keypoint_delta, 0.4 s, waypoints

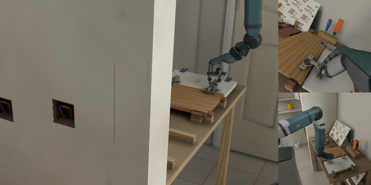R 333 748 1788, -19 94 -27, -88 -4 48, 4, tips 16 33 124, 16 59 126, 6 45 63. Base. Camera 825, 1 41 91, 100 -2 0

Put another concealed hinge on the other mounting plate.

R499503498497501503504501498t502518494i504481493m500499500 B500500500
